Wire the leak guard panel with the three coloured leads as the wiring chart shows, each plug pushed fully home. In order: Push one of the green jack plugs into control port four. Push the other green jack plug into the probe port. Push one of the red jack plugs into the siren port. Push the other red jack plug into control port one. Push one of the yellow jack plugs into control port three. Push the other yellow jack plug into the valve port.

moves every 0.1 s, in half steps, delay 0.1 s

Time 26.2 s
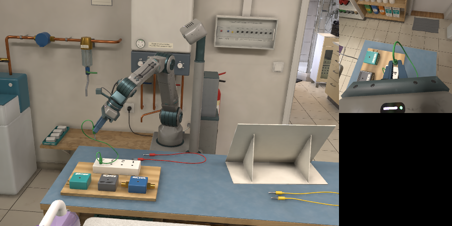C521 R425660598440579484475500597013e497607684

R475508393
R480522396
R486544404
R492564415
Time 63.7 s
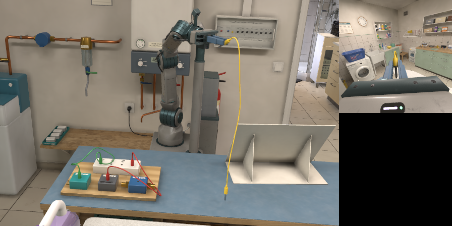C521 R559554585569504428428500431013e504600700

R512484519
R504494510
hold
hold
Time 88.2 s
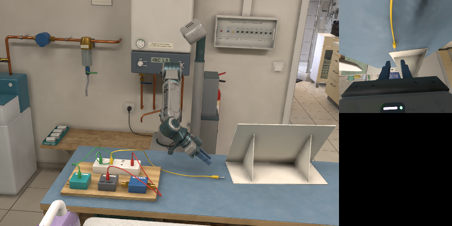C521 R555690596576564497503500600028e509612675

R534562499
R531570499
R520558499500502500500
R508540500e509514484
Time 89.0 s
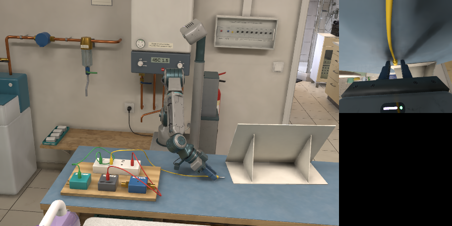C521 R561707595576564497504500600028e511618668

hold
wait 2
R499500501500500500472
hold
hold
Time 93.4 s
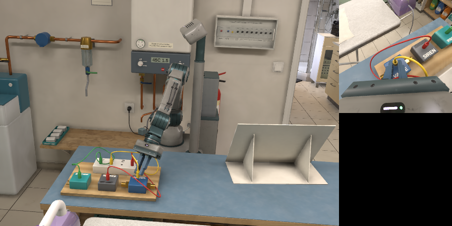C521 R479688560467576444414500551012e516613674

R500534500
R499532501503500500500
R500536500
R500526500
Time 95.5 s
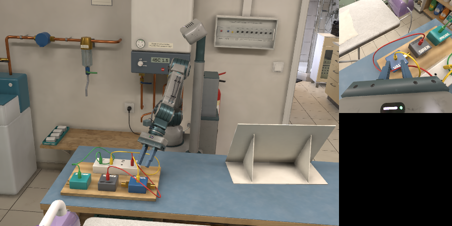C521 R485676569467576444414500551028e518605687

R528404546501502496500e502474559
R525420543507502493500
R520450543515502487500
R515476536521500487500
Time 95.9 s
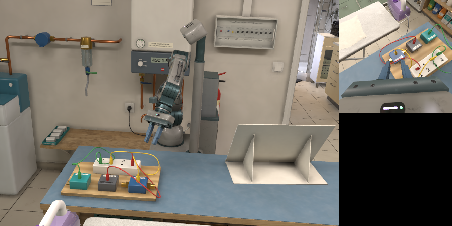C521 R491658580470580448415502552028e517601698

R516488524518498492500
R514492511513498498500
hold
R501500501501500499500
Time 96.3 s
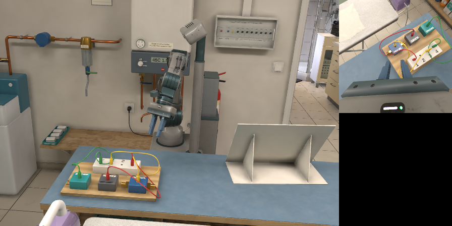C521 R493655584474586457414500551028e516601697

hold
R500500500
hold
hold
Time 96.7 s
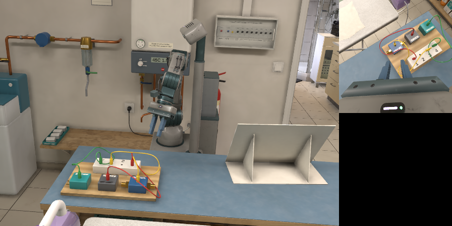C521 R493655584475587457414500551028e516601697

hold
hold
hold
hold
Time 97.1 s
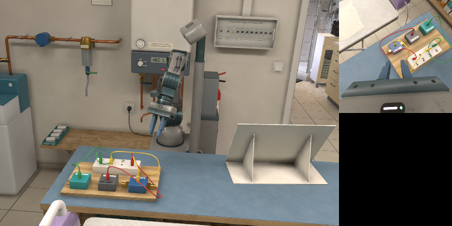C521 R493655584475587457414500551028e516601697

hold
hold
hold
hold
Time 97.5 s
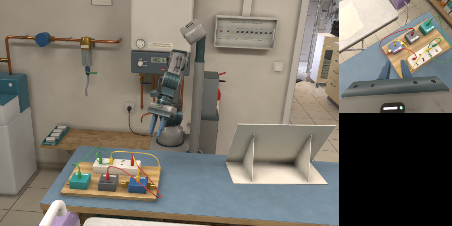C521 R493655584475587457414500551028e516601697

done
